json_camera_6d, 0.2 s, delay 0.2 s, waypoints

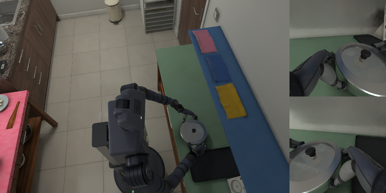R 414 375 1566, 0 -18 98, 98 -19 -3, 96, tips 11 -13 122, 17 105 124, 4 101 126, -13 98 122, -27 97 106. L 383 220 1661, 20 92 34, -98 20 2, 95, tips 12 9 124, 19 -103 125, 4 -99 125, -13 -95 122, -28 -96 107. Base. Camera 2378, -6 -50 -86
{"right": {"position": [0.414, 0.375, 1.566], "rotation": [-0.196, -0.965, -0.173, 0.981, -0.193, -0.030], "gripper": 0.096, "thumb": [0.011, -0.013, 0.122], "index": [0.017, 0.105, 0.124], "middle": [0.004, 0.101, 0.126], "ring": [-0.013, 0.098, 0.122], "little": [-0.027, 0.097, 0.106]}, "left": {"position": [0.383, 0.220, 1.661], "rotation": [0.046, 0.333, -0.942, -0.979, 0.203, 0.024], "gripper": 0.095, "thumb": [0.012, 0.009, 0.124], "index": [0.019, -0.103, 0.125], "middle": [0.004, -0.099, 0.125], "ring": [-0.013, -0.095, 0.122], "little": [-0.028, -0.096, 0.107]}, "base": [0.000, 0.000, 0.000]}

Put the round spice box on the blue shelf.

{"right": {"position": [0.409, 0.364, 1.574], "rotation": [-0.210, -0.962, -0.176, 0.978, -0.209, -0.026], "gripper": 0.086, "thumb": [0.015, -0.004, 0.125], "index": [0.020, 0.100, 0.126], "middle": [0.004, 0.101, 0.126], "ring": [-0.013, 0.098, 0.122], "little": [-0.027, 0.098, 0.105]}, "left": {"position": [0.383, 0.226, 1.659], "rotation": [0.052, 0.326, -0.944, -0.982, 0.190, 0.012], "gripper": 0.093, "thumb": [0.015, 0.008, 0.124], "index": [0.021, -0.100, 0.127], "middle": [0.004, -0.099, 0.125], "ring": [-0.013, -0.096, 0.122], "little": [-0.028, -0.096, 0.107]}, "base": [0.000, 0.000, 0.000]}
